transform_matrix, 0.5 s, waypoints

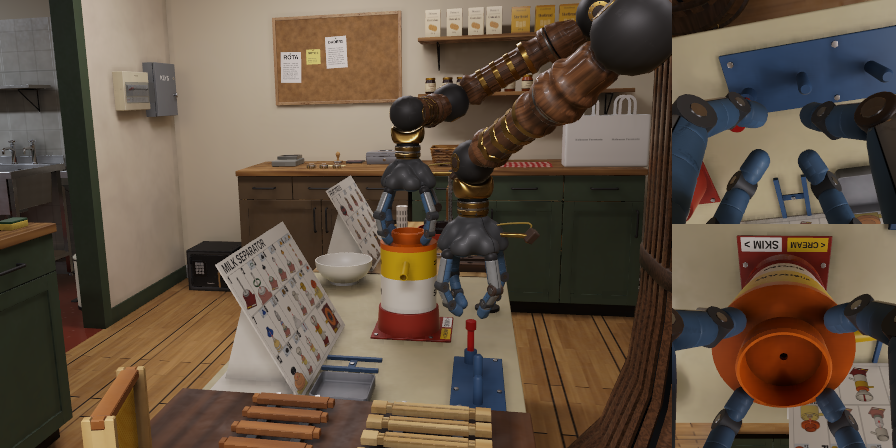R 550 103 1017, 0 0 -100, 70 72 0, 95, tips 0 -56 178, 58 0 179, 0 58 179, -56 0 178. L 396 364 932, -1 0 -100, -59 81 0, 46, tips 0 33 179, 33 0 179, 0 -33 179, -33 0 178. Base. Camera 382 1612 1337, 22 -96 -19, -98 -22 -3
right matrix: -0.717 0.697 0.001 0.550 0.697 0.717 0.003 0.103 0.002 0.003 -1.000 1.017; gripper: 0.095; thumb: 0.000 -0.056 0.178; index: 0.058 0.000 0.179; middle: 0.000 0.058 0.179; ring: -0.056 0.000 0.178
left matrix: -0.809 -0.587 -0.007 0.396 -0.587 0.809 -0.002 0.364 0.007 0.003 -1.000 0.932; gripper: 0.046; thumb: 0.000 0.033 0.179; index: 0.033 0.000 0.179; middle: 0.000 -0.033 0.179; ring: -0.033 0.000 0.178
base: 0.000 0.000 0.000

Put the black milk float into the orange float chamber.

right matrix: -0.717 0.697 0.001 0.551 0.697 0.717 0.002 0.104 0.001 0.002 -1.000 1.049; gripper: 0.094; thumb: 0.000 -0.057 0.179; middle: -0.001 0.057 0.179; ring: -0.056 0.000 0.179
left matrix: -0.809 -0.587 -0.008 0.396 -0.587 0.809 -0.002 0.364 0.007 0.003 -1.000 0.932; thumb: 0.000 0.033 0.178; ring: -0.032 -0.001 0.179
